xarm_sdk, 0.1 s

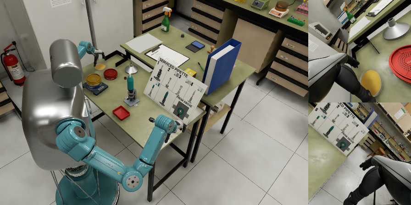R 550 -199 207, 0 0 -100, 92 39 0, 96, tips 15 -12 123, 21 106 124, 4 106 125. L 298 751 66, 0 0 -100, -74 -67 0, 96, tips 15 13 123, 22 -107 124, 4 -107 125. Base. Camera 169 -858 1226, 25 65 -72, 95 -32 4
right.set_servo_cartesian([549.8, -198.5, 206.6, 179.9, 0.1, 112.9])
right.set_gripper_position(850)
right.move_thumb(15.0, -12.0, 123.1)
right.move_index(21.2, 105.6, 124.3)
right.move_middle(4.1, 106.3, 125.3)
left.set_servo_cartesian([298.4, 751.5, 65.6, 179.9, -0.3, -48.0])
left.set_gripper_position(850)
left.move_thumb(15.1, 13.1, 122.7)
left.move_index(21.5, -106.7, 123.8)
left.move_middle(4.0, -107.4, 125.2)
base.move(0.0, 0.0, 0.0)

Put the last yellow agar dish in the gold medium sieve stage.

right.set_servo_cartesian([549.7, -198.3, 206.9, 179.9, 0.1, 112.9])
left.set_servo_cartesian([298.6, 752.5, 54.6, 180.1, 0.0, -47.9])
left.move_thumb(15.1, 12.8, 123.0)
left.move_index(21.7, -106.8, 123.7)
left.move_middle(4.0, -108.0, 125.2)
